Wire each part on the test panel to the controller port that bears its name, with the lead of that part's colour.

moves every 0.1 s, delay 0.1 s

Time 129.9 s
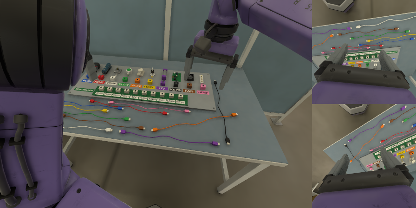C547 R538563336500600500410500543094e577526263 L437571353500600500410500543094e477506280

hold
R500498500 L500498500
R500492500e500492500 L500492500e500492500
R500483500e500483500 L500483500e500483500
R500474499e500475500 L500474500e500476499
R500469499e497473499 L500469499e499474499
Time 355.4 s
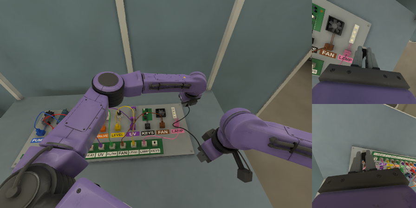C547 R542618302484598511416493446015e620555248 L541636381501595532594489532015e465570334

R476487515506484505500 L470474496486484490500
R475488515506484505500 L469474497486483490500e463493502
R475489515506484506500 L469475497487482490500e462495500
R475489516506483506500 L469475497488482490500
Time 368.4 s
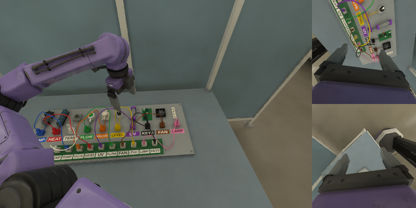C547 R617599280500600500457500410094e633563199 L471600350500600500544500590094e398561312

done
